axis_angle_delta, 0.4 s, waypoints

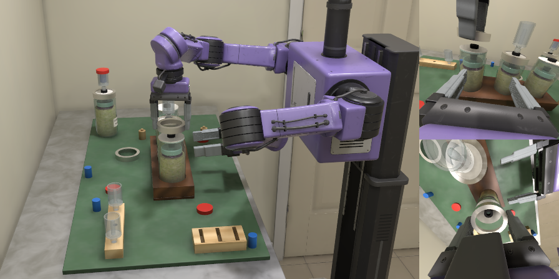R 497 44 209, 0 0 -100, -98 19 0, 74. L 421 0 128, 99 -9 -11, -9 -100 0, 94. Base. Camera 584 1337 735, -13 -91 -40, -99 14 1

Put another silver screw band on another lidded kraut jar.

right position: 0.0 -0.1 0.0; rotation: -0.75 0.24 -0.62 0.1; gripper: 6.4
left position: 5.0 4.3 -2.0; rotation: -0.03 -0.07 1.00 1.9
base: 0.0 0.0 0.0
